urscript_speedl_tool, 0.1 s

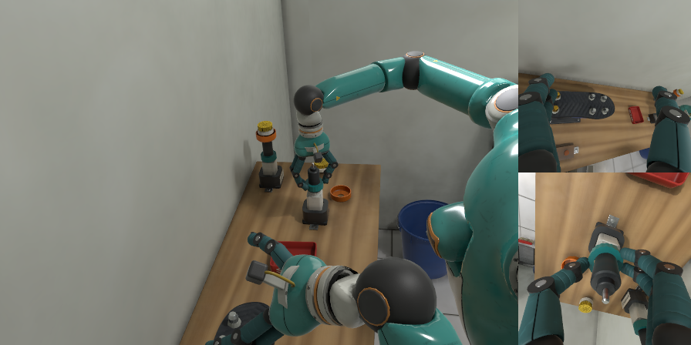R 65 724 1038, 1 100 0, -99 1 -17, 40, tips 0 -28 145, 12 28 146, -12 29 147. L -77 461 426, -69 48 53, 34 -43 83, 126, tips 0 75 145, 12 -74 147, -12 -74 147. Base. Camera 1650, -6 55 83, 99 11 0

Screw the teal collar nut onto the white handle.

speedl(in_tool([-0.001, 0.007, 0.028, 0.00, -0.01, -0.12]), a=5) # right
rq_move(205) # right
set_thumb([0.000, 0.000, 0.000]) # right
set_index([0.000, 0.000, 0.000]) # right
set_middle([0.000, 0.000, 0.000]) # right
speedl(in_tool([0.000, 0.000, 0.000, 0.00, 0.00, 0.00]), a=5) # left
rq_move(0) # left
set_thumb([0.000, 0.000, 0.000]) # left
set_index([0.000, 0.000, 0.000]) # left
set_middle([0.000, 0.000, 0.000]) # left
set_base([0.000, 0.000, 0.00])
